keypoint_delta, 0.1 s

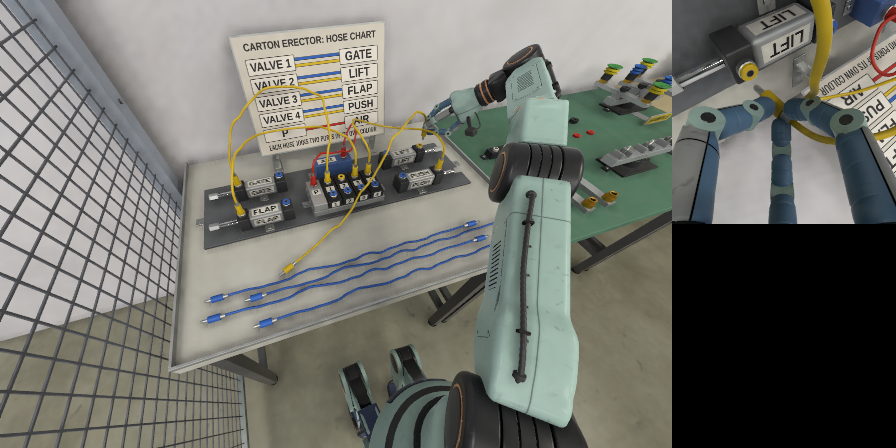R 284 420 696, -63 73 26, -67 -68 28, 9, tips 0 -17 147, 10 3 145, -10 3 145. Base. Head -17 53. Camera 553, 0 80 60, 100 0 0

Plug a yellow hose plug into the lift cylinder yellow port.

R500502498493492505506504500i489500495m511498495 B500500500
